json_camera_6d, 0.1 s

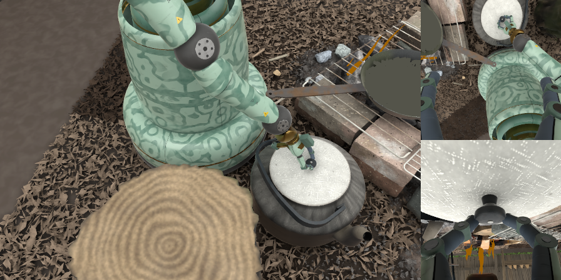R 253 55 870, 61 58 54, 29 -80 53, 19, tips 0 -16 96, 0 15 96. L 242 -254 527, 8 57 82, -86 45 -23, 83, tips 0 50 96, 0 -49 97. Camera 977, -8 -57 -82
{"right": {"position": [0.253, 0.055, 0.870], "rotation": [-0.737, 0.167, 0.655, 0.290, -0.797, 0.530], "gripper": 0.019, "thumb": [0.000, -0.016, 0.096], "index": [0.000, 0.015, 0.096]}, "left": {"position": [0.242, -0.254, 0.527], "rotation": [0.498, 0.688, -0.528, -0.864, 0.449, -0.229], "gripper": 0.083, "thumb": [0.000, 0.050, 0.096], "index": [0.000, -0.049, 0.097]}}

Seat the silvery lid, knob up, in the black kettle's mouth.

{"right": {"position": [0.253, 0.055, 0.869], "rotation": [-0.737, 0.168, 0.654, 0.289, -0.797, 0.531], "gripper": 0.005, "thumb": [0.000, -0.002, 0.091], "index": [0.000, -0.005, 0.087]}, "left": {"position": [0.242, -0.254, 0.527], "rotation": [0.498, 0.687, -0.529, -0.863, 0.450, -0.229], "gripper": 0.083, "thumb": [0.000, 0.050, 0.096], "index": [0.000, -0.049, 0.097]}}
